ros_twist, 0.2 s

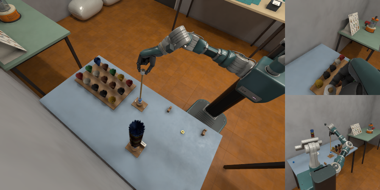R 613 -465 379, 39 13 -91, 43 -90 6, 9, tips 15 30 124, 15 64 126, 7 45 63, -10 42 56, -22 42 51. Base. Camera 938 -173 898, -38 -32 -87, -73 68 6

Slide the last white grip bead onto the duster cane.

twist: {linear: {x: 0.001, y: 0.000, z: -0.203}, angular: {x: 0.00, y: 0.00, z: 0.00}}
gripper: {position: 0.000}
thumb: {thumb_x: 0.000, thumb_y: 0.000, thumb_z: 0.000}
index: {index_x: 0.000, index_y: 0.000, index_z: 0.000}
middle: {middle_x: 0.000, middle_y: 0.000, middle_z: 0.000}
ring: {ring_x: 0.000, ring_y: 0.000, ring_z: 0.000}
little: {little_x: 0.000, little_y: 0.000, little_z: 0.000}
cmd_vel: {linear: {x: 0.000, y: 0.000}, angular: {z: 0.00}}
